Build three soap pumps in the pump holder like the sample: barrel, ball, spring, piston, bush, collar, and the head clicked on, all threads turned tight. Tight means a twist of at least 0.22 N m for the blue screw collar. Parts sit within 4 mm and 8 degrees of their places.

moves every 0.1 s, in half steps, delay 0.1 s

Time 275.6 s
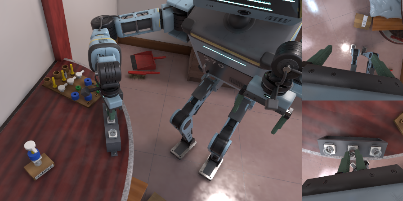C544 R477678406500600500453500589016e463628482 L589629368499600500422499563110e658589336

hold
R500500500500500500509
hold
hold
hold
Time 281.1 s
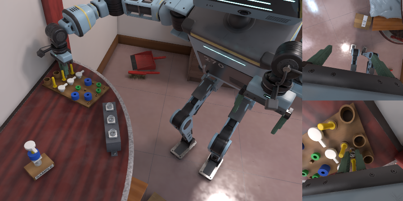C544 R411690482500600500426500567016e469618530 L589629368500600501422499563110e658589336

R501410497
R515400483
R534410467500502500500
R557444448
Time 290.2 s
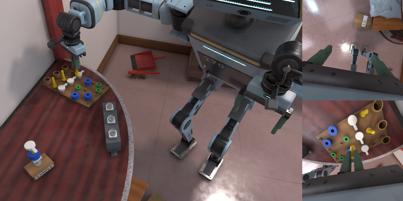C544 R432670466500600501426499567009e471614535 L589629368500600500422499563110e658589336

R567498396
R566496395
R566496395498500501500e476514422
R567496396
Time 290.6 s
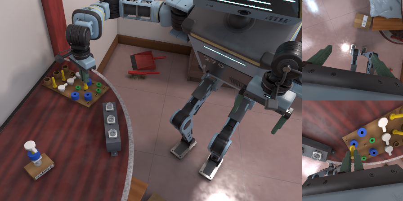C544 R445669446500600501426500567009e465618520 L589629368500600500422499563110e658589336

R566494395
R566496395
R567496396
R567496396e503506393
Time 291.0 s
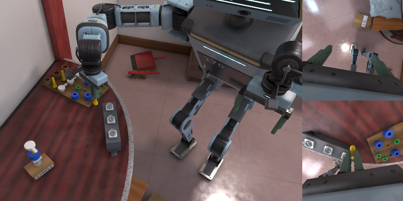C544 R462668419500600501426500567009e461622499 L589629368500600500422499563110e658589336

R564496395
R562494400
R558496408
R542496432
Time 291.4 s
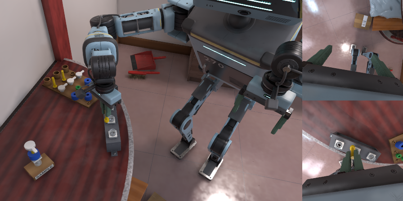C544 R476667397500600501426500567009e464623475 L589629368500600500422499563110e658589336

R525498460
R512500482
hold
hold
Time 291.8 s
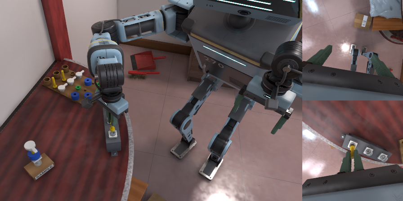C544 R481667389500600501426500567009e467624463 L589629368500600500422499563110e658589336

hold
R501504502
R501510502
R501514502
R500514500
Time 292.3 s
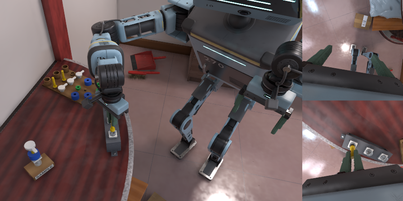C544 R481668389500600501426500567009e467624464 L589629368499600500422499563110e658589336

R500516500
R500520500e499502503
R500526500
R500528500
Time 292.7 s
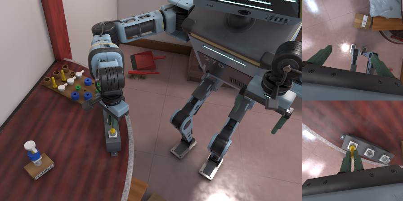C544 R481670389500600500426500567009e467625464 L589629368499600500422499563110e658589336

R500530500
R500528500
R500524500
hold
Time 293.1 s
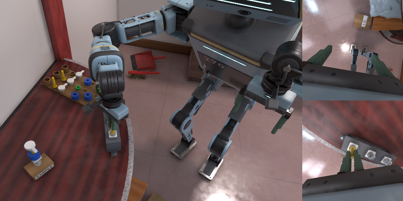C544 R481673389500600500426500567009e467626464 L589629368499600500422499563110e658590336

hold
R501512502
R501504502
R500502500
R500502500500500500511
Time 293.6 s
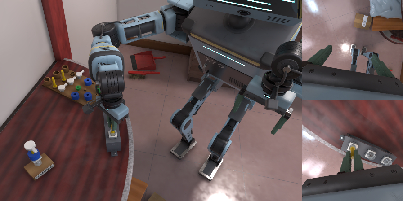C544 R481673389500600500426500567009e467626464 L589629368500600501422499563110e658590336

hold
hold
hold
R501496502
R500484500
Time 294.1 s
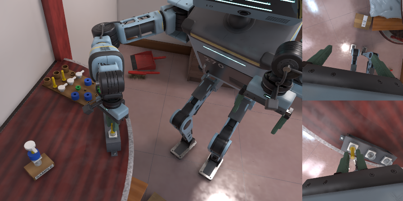C544 R481674389500600500426500567020e467626464 L589629368499600500422499563110e658590336

R500466500
R500438500
R493414505500500500503
R478416526e488452520
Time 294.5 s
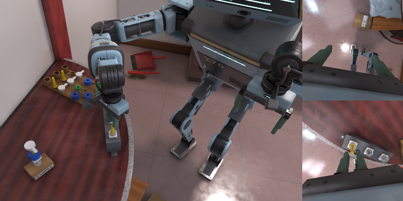C544 R481666389500600500426500567020e467623464 L589629368499600500422499563110e658590336

R458434551e479446551
R441474573e475468579
R432512585e479498588
R429528586502500499500e485512592
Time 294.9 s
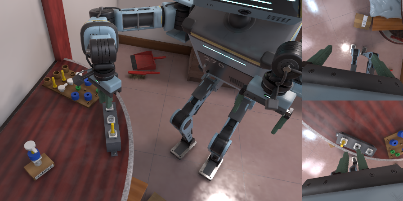C544 R475652397500600500425500567023e463614474 L589629368499600501422499563110e658589336

R429528586e491508592
R429530588e497508589
R427530589e501506585
R429528586e506502581
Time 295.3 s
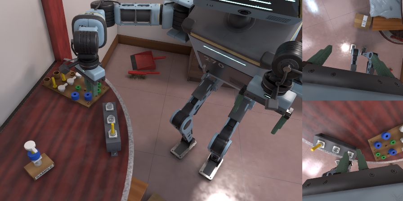C544 R457658419500600500426500567023e461616495 L589629368499600501422499563110e658589336

R429528586e510502574
R429530588e513500570
R429530588e515502565
R429528588
